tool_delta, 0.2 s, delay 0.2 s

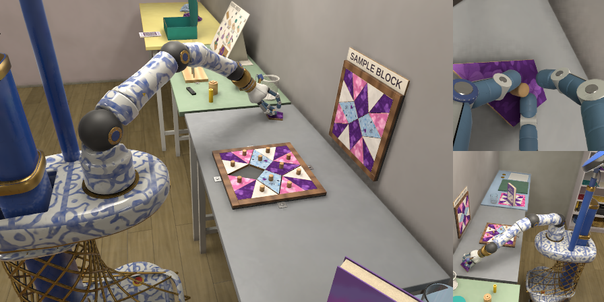R 217 652 1335, 71 69 12, 47 -35 -81, 19, tips 0 -17 147, 15 8 147, -15 9 147. Base. Camera 685, 1 55 84, 100 -2 0

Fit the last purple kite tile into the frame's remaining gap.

R501500499500500500481t500507497i492496496m509495495
